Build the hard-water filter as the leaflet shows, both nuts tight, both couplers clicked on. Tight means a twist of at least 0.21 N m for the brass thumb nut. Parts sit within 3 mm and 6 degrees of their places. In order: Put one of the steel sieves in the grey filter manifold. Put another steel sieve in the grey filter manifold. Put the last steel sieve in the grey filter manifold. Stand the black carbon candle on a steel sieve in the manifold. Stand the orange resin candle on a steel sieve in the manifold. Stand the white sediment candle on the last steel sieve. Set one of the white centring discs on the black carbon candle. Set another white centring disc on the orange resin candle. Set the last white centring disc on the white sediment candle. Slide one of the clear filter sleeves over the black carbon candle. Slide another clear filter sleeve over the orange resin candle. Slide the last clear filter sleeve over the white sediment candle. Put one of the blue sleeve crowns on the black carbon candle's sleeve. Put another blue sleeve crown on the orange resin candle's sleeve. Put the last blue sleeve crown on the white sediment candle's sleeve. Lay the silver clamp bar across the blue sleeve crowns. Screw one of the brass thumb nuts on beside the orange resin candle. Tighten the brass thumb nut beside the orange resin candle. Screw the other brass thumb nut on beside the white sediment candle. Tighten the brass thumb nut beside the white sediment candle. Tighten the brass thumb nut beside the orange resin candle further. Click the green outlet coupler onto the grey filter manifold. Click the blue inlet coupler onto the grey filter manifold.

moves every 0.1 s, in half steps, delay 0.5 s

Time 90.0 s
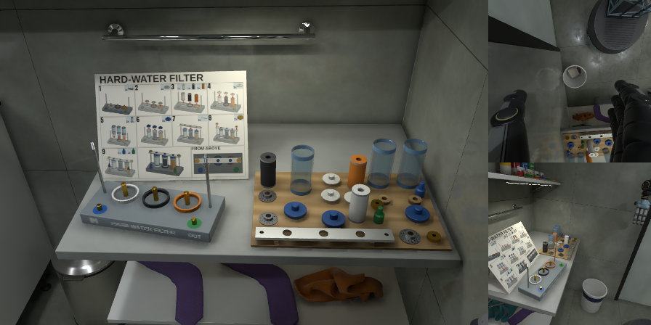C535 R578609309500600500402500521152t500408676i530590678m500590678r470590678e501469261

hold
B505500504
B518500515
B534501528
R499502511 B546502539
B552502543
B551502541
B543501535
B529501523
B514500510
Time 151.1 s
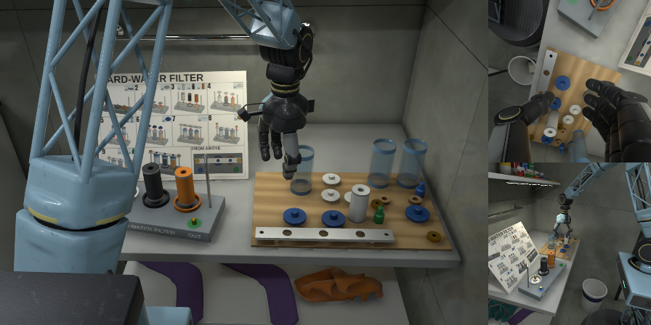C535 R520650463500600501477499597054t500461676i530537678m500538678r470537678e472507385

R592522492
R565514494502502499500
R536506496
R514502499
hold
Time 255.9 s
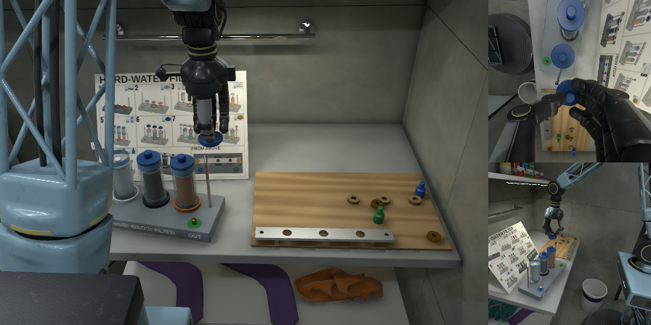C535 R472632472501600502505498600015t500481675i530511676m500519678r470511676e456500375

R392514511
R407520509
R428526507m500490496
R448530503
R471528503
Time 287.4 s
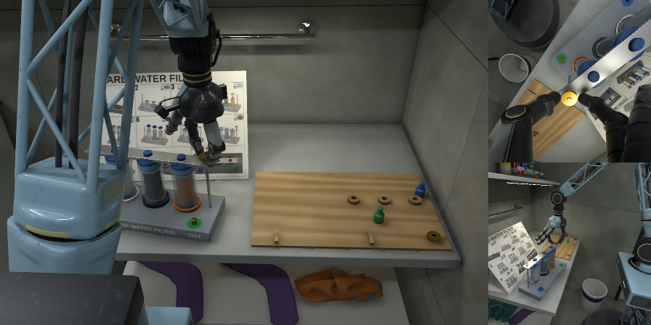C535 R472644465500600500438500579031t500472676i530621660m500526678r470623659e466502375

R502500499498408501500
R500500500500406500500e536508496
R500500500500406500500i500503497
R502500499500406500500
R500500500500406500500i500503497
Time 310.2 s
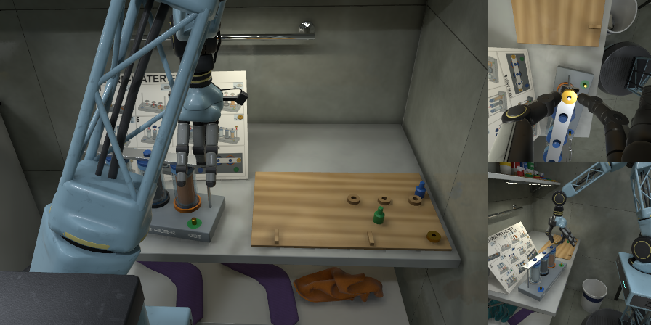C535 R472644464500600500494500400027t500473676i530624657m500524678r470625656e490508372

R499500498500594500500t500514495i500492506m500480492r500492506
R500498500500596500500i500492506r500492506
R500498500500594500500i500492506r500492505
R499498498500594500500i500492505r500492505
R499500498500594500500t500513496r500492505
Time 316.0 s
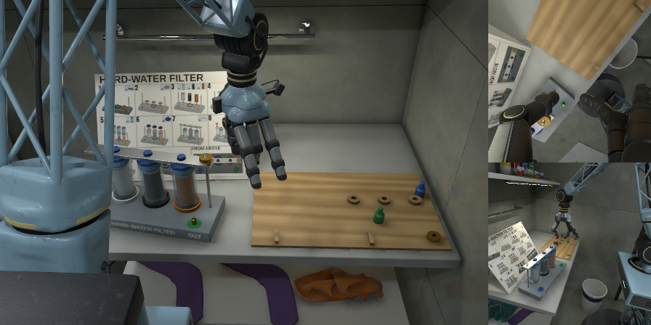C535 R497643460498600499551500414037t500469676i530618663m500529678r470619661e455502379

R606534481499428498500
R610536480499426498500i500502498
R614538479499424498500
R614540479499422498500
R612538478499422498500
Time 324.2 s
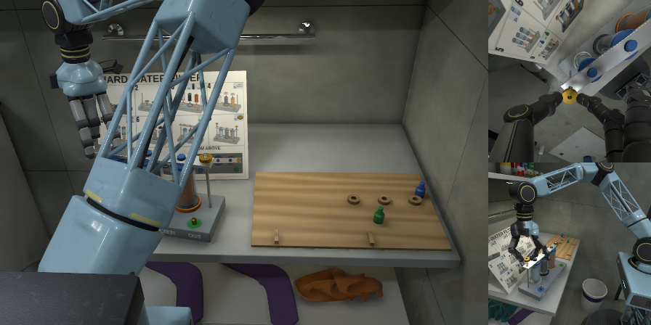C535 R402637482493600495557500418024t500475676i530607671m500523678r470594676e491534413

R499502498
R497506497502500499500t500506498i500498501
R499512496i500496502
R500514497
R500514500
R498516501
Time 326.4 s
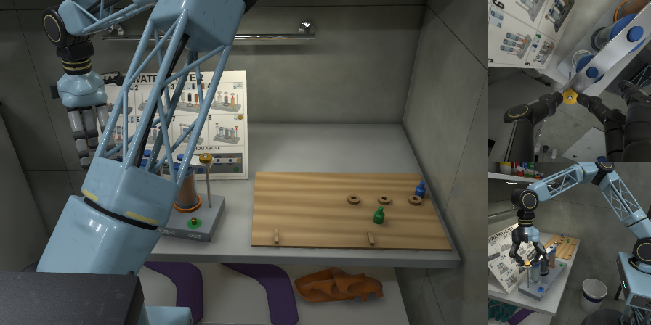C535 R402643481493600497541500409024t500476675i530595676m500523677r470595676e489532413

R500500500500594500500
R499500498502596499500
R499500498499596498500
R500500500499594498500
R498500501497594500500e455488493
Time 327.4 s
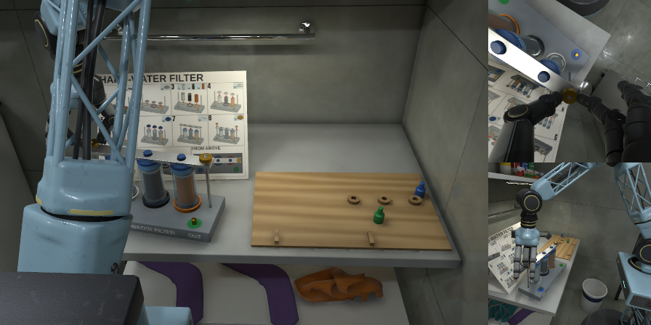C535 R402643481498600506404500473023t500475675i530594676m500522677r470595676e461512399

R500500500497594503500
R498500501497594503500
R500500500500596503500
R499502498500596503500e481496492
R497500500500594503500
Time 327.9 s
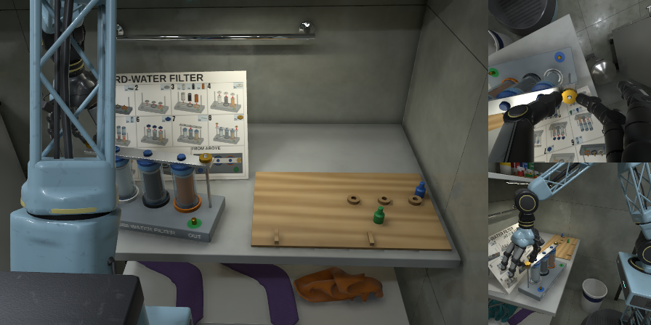C535 R402643481502600503417500555023t500475676i530594676m500522677r470595676e451510397

R497500500500594503500
R497500500501594502500
R497500500502594499500
R497500500500594500500
R497500500500596500500
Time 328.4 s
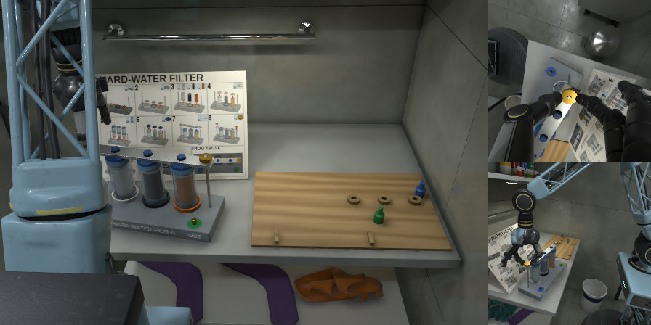C535 R402643481500600500489500599023t500475676i530594676m500522677r470595676e444509395

R497500500500596500500
R496500501502594499500
R496500501502592499500
R497500503500592500500
R497502503500592500500
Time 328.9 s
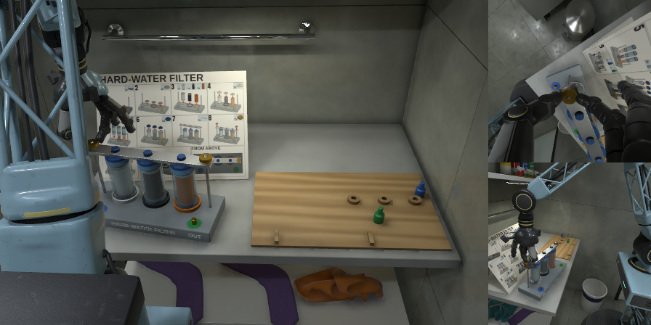C535 R402643481499600500568501574023t500475676i530594676m500522677r470595676e437508393

R497502503500594500500e479500496
R497500503500594500500
R498500504500590500500
R497500503502582499500
R497500503500568497500
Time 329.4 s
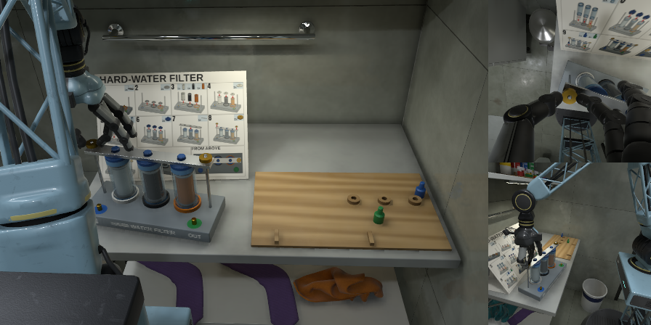C535 R402643480499600500600501497023t500475675i530594676m500522678r470595676e430507390

R500500503500550500500
R500502503500532500500
R500500503500516500500
hold
hold
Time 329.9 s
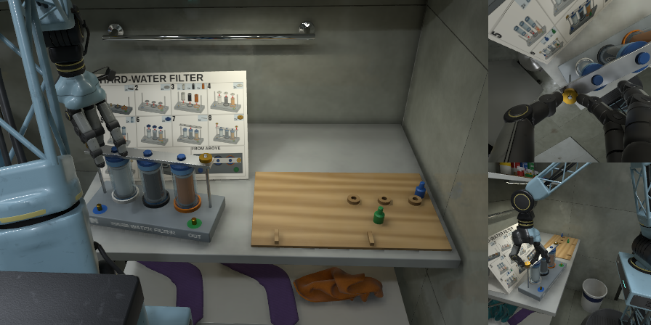C535 R402644481500600500566501425023t500476675i530594676m500523678r470595676e423507389

hold
R503502500500496500500t500506498m500488496
R503502500500494500500t500501500m500499500
R504502502500490500500t500499500m500501500
R503502500500484500500
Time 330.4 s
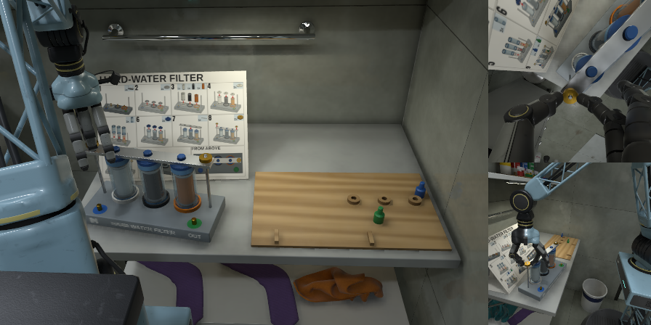C535 R401644481500600500543500410023t500476675i530594676m500523678r470595676e421508389

R503502500500472500500t500499500m500500499
R502502499500456500500t500499500m500500499
R500500500500434500500t500499500m500501500
R501500502500416500500t500499499
R501500502500408500500
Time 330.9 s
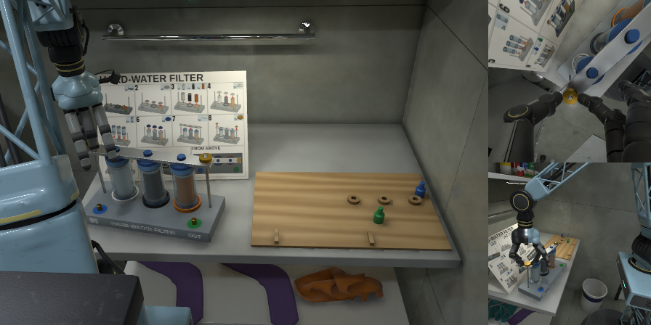C535 R402644481500600500548500412027t500475676i530594676m500525678r470595676e421508389

R503500500500406500500
R500500500500406500500e533500509
R500498500500406500500t500499501i500510495r500510495
R501500502500406500500i500513493r500513493
R500500500498406501500i500513493r500513493
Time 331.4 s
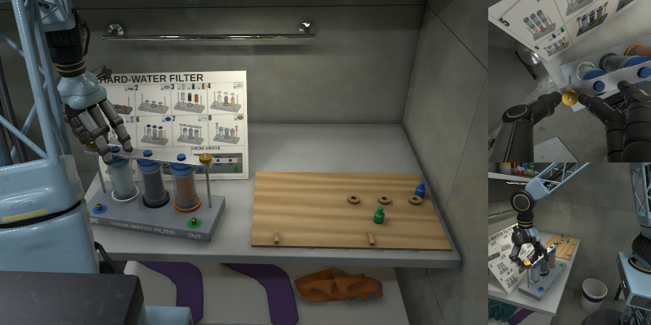C535 R402644481500600500587500450029t500473675i530594676m500526678r470595676e425508390

R500500500498408501500i500508495r500508496
R500500500498408501500i500510494r500510494
R499500498500406500500i500510494r500510493
R500500500501406502500i500509494r500509494
R500500500500408500500i500507494r500507494
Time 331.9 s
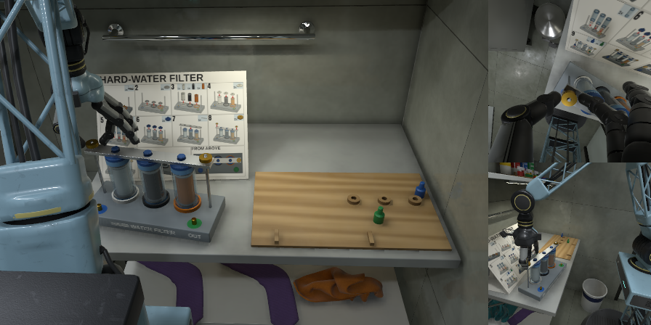C535 R402644481500600500594500533031t500472676i530604671m500526678r470604671e432508392

R500500500498408501500i500505496r500505496
R500500500498406501500
R502500499500406500500e536508512
R500500500500406500500t500499500
R500500500500406500500
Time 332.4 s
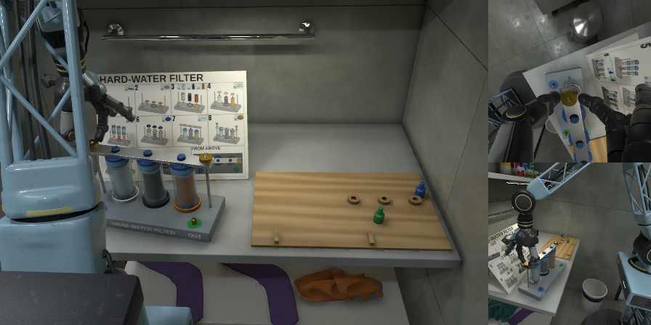C535 R402644481500600500538500593031t500472676i530618662m500526678r470619662e439508394

R500500500500404500500
R500500500500402500500t500501500
R500500500498402501500
R500500500498402501500i500501499r500501499
R500500500500402500500
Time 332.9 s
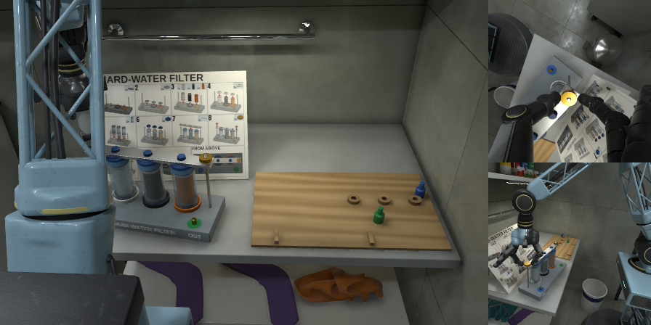C535 R402644481500600500455500589031t500471676i530623659m500526678r470623659e447510397

R499500498500402500500e542516517
R499500498500402500500
R502500499500402500500
R500500500500402500500
R500500500500402500500
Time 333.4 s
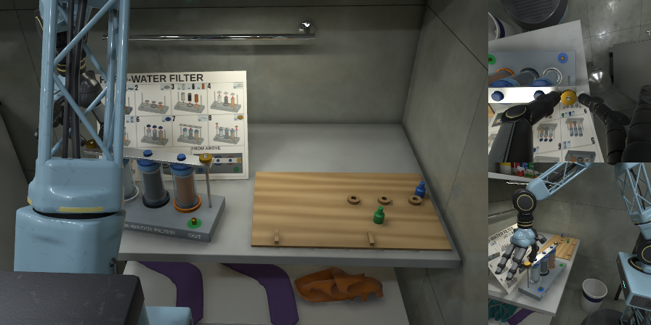C535 R402644481500600499402500520031t500471676i530623659m500526678r470623658e455512400

R502502499500402500500
R502502499500404500500i500501499e550530523
R502500499500404500500r500501499
R501500502498402501500
R500500500500402500500
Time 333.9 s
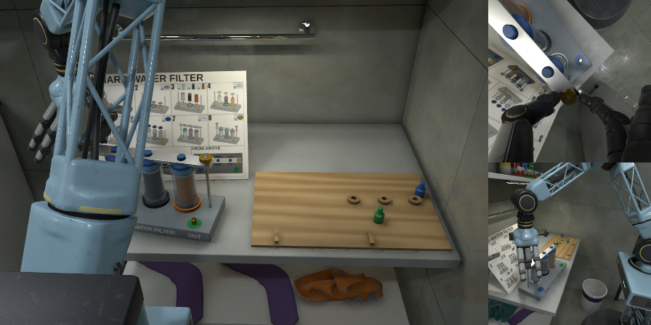C535 R401644481500600500423500436031t500471676i530624658m500526678r470624658e466517404

R500500500500402500500
R500500500500410500500
R500500500500430500500
R500500500500454500500
R500500500500470500500
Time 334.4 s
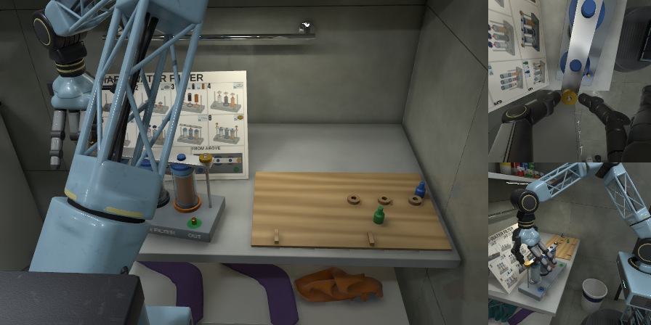C535 R402644481500600500501500400031t500471676i530624657m500526678r470624657e478524410

R500500500500480500500
hold
hold
R500500500500502500500t500501500e504506502
R500500500500504500500t500505500m500496500
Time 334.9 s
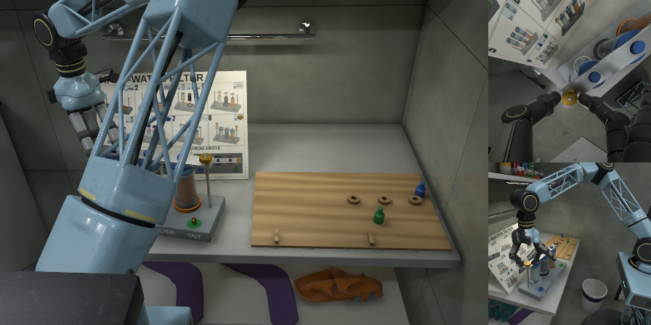C535 R402644481500600500561500421031t500471676i530624657m500526678r470625657e487532414

R500500500500508500500t500506500
R500498500500512500500t500506500m500495500
R500500500500526500500t500503499m500496499
R500500500500542500500t500507497i500495504m500488496r500495505
R499500498500566500500t500512495i500493506m500481492r500493506
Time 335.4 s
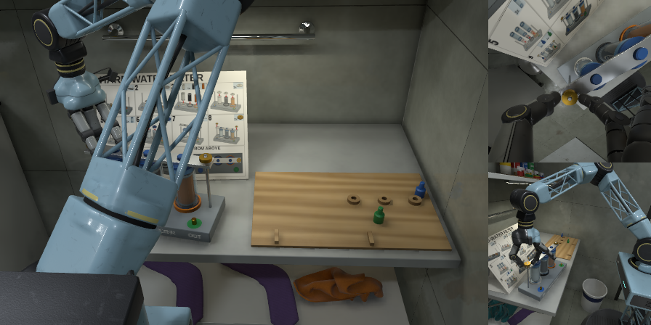C535 R402644481500600500566500424031t500472676i530624657m500526678r470625657e488534415

R499500498500584500500t500513495i500493506m500480492r500493506
R499498498500592500500t500514495i500492506m500479492r500492506
R499498498500594500500i500492506r500492506
R499498498500596500500i500492506m500480493r500492506
R499498498500596500500i500492505r500492505e459472482
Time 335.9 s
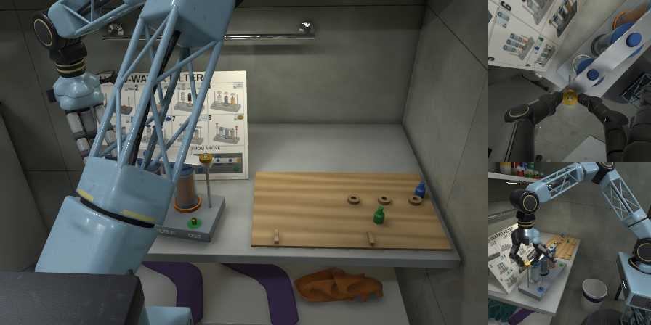C535 R402644481500600500545500411025t500476676i530622659m500524678r470623659e486532414

R497498500500594500500i500492505r500492505
R497498500500594500500i500493504r500493504
R497498500500594500500i500493504r500493504
R497498500500594500500
R497498500500594500500i500495502r500495502
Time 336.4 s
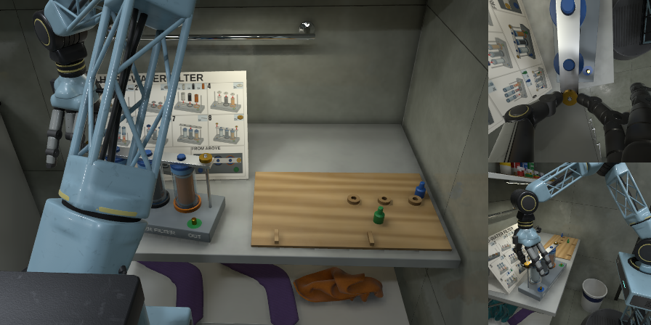C535 R402644481500600500463500407023t500476676i530611668m500523677r470611668e474522408

R497498500500596500500
R498498501500596500500i500497501r500497501
R498498501500594500500i500497501r500496502
R497500503500594500500e468490490
R497498503500594500500
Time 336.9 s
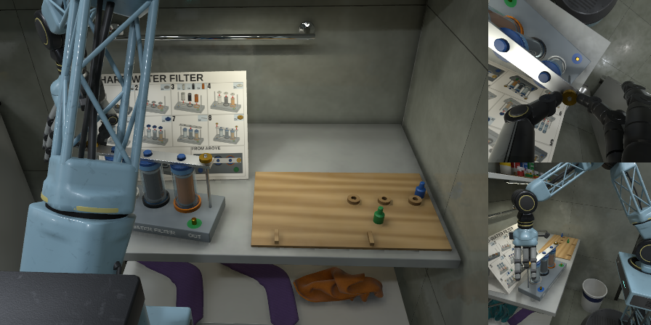C535 R402644481500600499405500468023t500476676i530600674m500522678r470601674e464516403

R498498501500594500500
R498498501500594500500
R498498501500594500500
R498498501502596499500
R498498501502596499500
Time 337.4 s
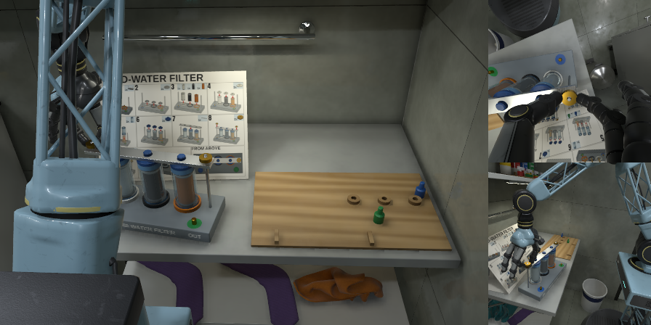C535 R402644481499600499414500551023t500475676i530595676m500521677r470595676e454512399

R498498501500594500500
R498498501500594500500
R498498501500594500500e476496493
R498498501500594500500
R500498503500594500500
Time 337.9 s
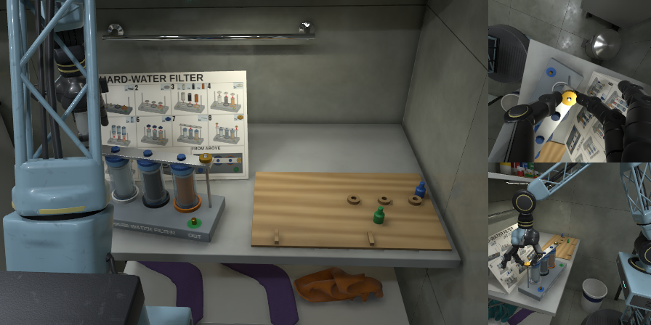C535 R402644481499600500483500599023t500475676i530595676m500521677r470594677e445509396

R498498501502596499500
R500498500502596499500
R500498500500594500500
R500498500500594500500
R500498500500594500500
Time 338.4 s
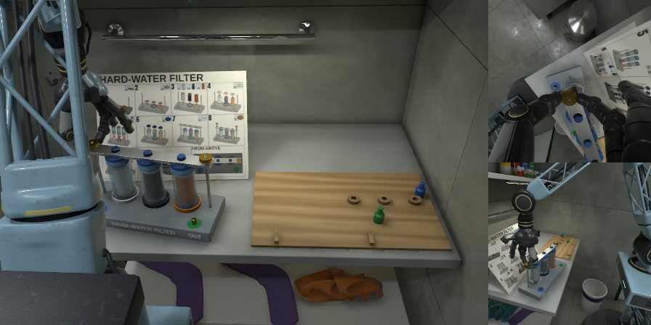C535 R402644481499600500564501577023t500475676i530595676m500522678r470594677e438508394

R500498500500596500500
R500498500500596500500e478502495
R500498500499594498500
R500498500500588500500
R500498500500582500500
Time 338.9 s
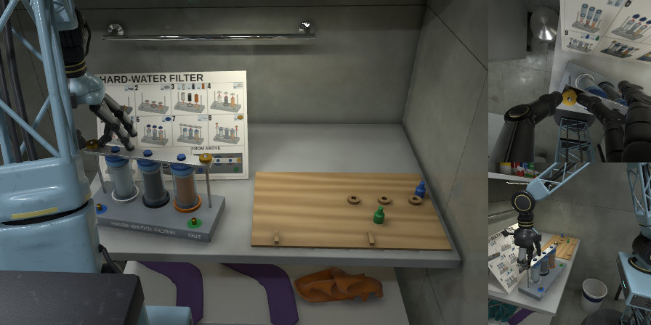C535 R402644481499600500600500501023t500475676i530595676m500522678r470594677e431507391

R500498500500562500500
R500498500500542500500
R500498500502524499500
R500498500502512499500
R500498500500504500500
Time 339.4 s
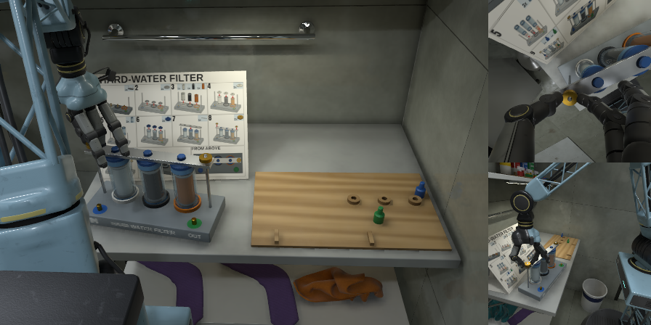C535 R402644481500600500568500427023t500476676i530595676m500522678r470594677e424508390

hold
hold
hold
hold
R500496500
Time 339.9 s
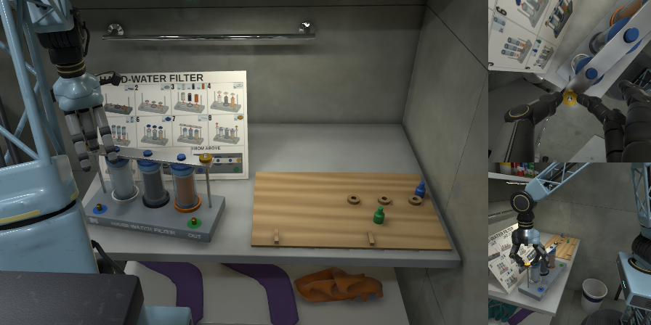C535 R402644481500600500544500410023t500476676i530595676m500523678r470594677e421508389

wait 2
R500496500500498500500t500510497m500485495
R499496498500496500500t500504499m500495499
R499496498500492500500t500499500m500501500
R502496499500486500500
R502498499500472500500t500499500
R502500499500456500500t500499500m500500499
R500500500500434500500t500498500m500502500
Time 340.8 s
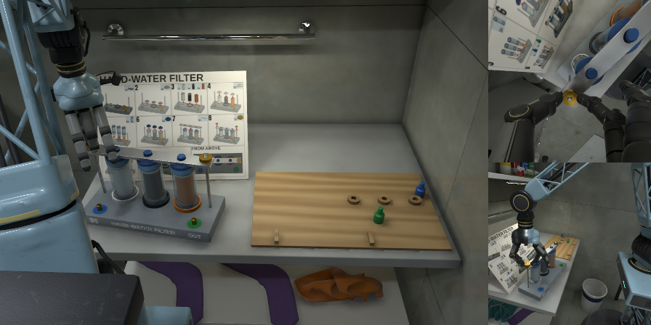C535 R402644481500600500545500411024t500476676i530595676m500523678r470594677e421508389

R500500500500416500500t500498500m500503500
R500500500500408500500t500498499
R503500500500406500500i500507497m500501500r500507497e532498507
R501498502500406500500i500516491r500517491
R501498502501406502500i500517490r500523486
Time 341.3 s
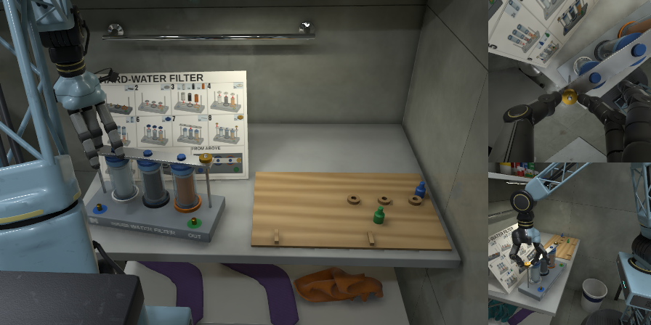C535 R402644481500600500566500425028t500473676i530595676m500525678r470594677e423508389

R500500500500408500500i500516490r500520487
R500500500500408500500i500513491r500512491
R500500500498406501500i500511492r500507494
R500500500498406501500i500507494r500504496
R500500500500408500500i500504496r500505496
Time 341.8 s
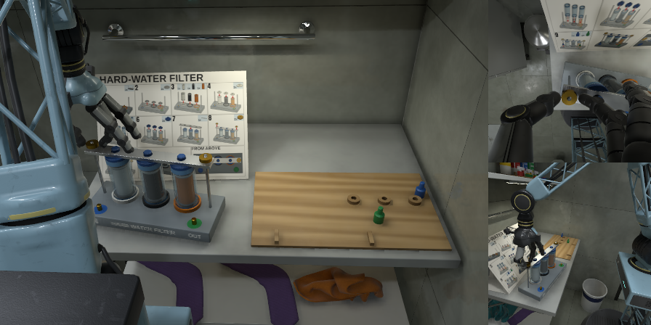C535 R402644481500600500600500499032t500471676i530605671m500527678r470605671e429507391

R500500500500408500500
R500500500500406500500r500504496e533506512
R500500500500406500500i500503497
R500500500498406501500i500503497r500501499
R499500498498408501500i500503497
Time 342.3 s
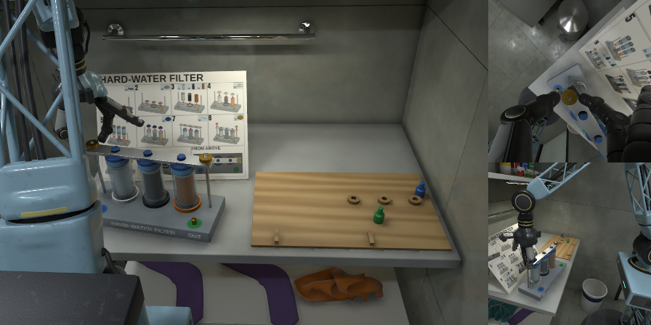C535 R402644481500600500566500575033t500471675i530623659m500527678r470620661e436508393

R500500500500408500500i500506494
R500500500500406500500i500507494
R500500500500406500500
R500500500500406500500i500503497
R500500500500404500500i500503497e538512515
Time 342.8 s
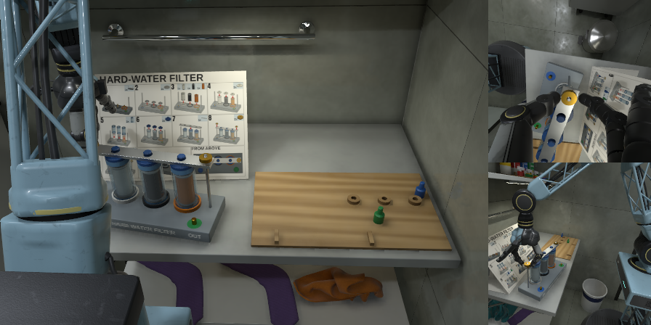C535 R402644481499600500487500599033t500471675i530618663m500527678r470625657e443509395

R499500498500402500500i500503497
R502500499500402500500
R502500499500402500500
R500500500500402500500i500505496
R500502500500402500500
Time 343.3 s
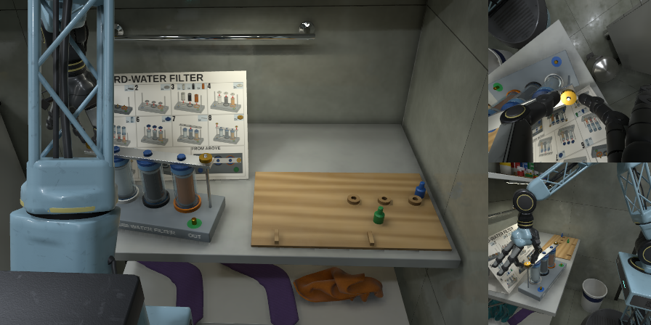C535 R401644481500600500417500555033t500471675i530621660m500527678r470625657e451511398

R500500500500402500500i500503497e545522520
R500500497500402500500
R502500499500402500500
R500500500500404500500
R500500500500404500500
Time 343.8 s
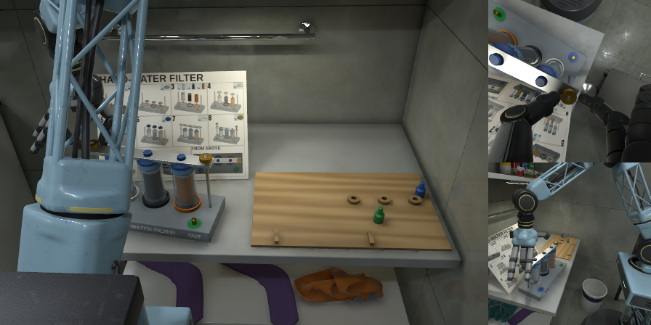C535 R402644481500600500405500469033t500471675i530623658m500527678r470625657e461514402

R503500500499402498500e549536525
R502500499500402500500
R500500500500402500500
R500502500500408500500
R498500501500428500500
